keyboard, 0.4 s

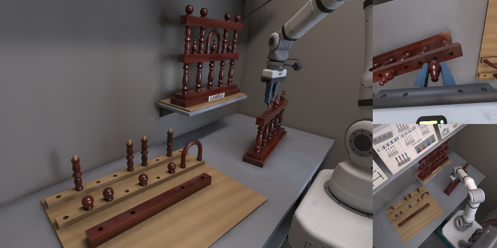R 353 226 927, 0 100 0, -74 0 -67, 25. Base. Camera 494, 2 36 93, 100 -6 0

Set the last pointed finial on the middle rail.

> a2 f10 w1 x25
